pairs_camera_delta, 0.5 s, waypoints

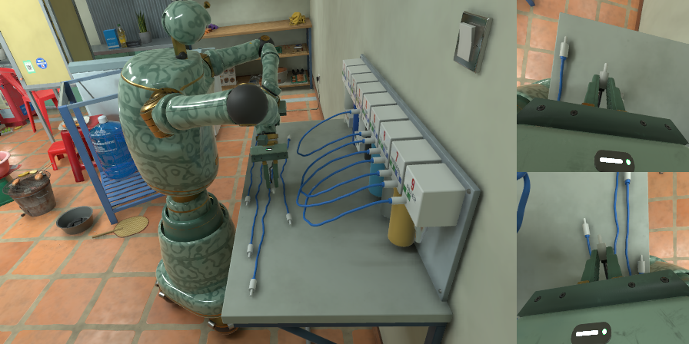R 43 37 1015, 11 99 3, -99 11 -4, 14. L 75 -218 1452, 15 46 88, 99 -4 -15, 14. Base. Camera 664, -11 -84 -53

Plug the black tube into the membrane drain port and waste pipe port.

R: position x=+16 y=-129 z=+57 rotation rx=-4.8 ry=-25.3 rz=-9.0 grip=-14 | L: position x=+72 y=-43 z=+8 rotation rx=+1.7 ry=+25.8 rz=+12.2 grip=-14
